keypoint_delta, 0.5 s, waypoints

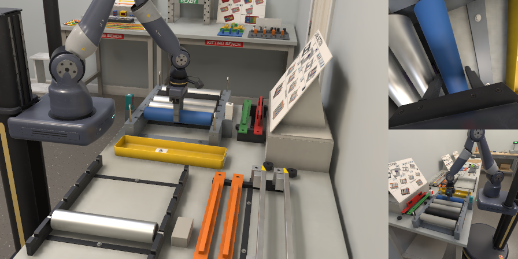R -43 601 1440, 0 100 0, -18 0 -98, 57. Base. Camera 666, 1 42 91, 100 -3 0

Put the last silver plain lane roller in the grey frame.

R490443461499499499499499499 B500500500
